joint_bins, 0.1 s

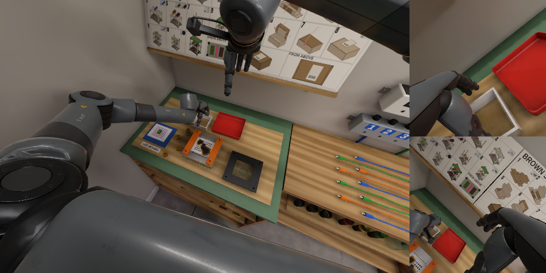R joints 96 44 -62 101 -111 94 -105, 503 49 453, 0 0 -100, 100 0 0, 96, tips 17 -13 122, 29 106 123, 6 107 125, -18 107 121. L joints 56 49 -89 79 34 -33 70, 668 191 65, 0 0 -100, -99 13 0, 96, tips 17 12 122, 29 -105 124, 6 -106 125, -13 -41 66. Torso joints 769. Base. Head 16 56. Camera 119 20 712, 54 15 -83, 28 -96 0

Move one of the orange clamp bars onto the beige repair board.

128 128 128 128 128 128 128 255 128 128 128 128 128 128 128 128 128 128 128 128 128 129 128 130 128 127 128 255 129 125 129 128 129 129 128 131 128 128 128 128 128 128 128 128 128 128
